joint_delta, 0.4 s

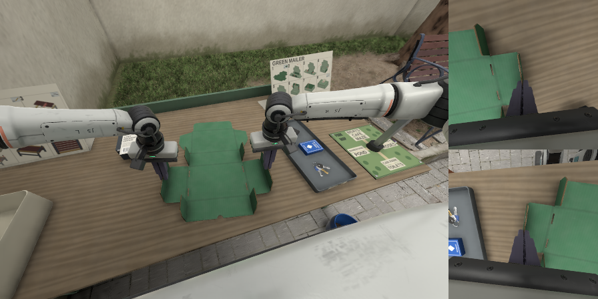R joints 91 52 -106 112 -98 81 -110, 412 -263 88, -2 -11 -99, 16 98 -11, 2. L joints 97 21 -117 90 -87 71 -122, 478 121 71, 2 11 -99, 16 98 11, 2. Torso joints 381. Base. Camera 144 -20 566, 62 -17 -77, -26 -96 0

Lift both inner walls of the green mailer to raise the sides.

R556377507463559597569498 L547402519477531592561499
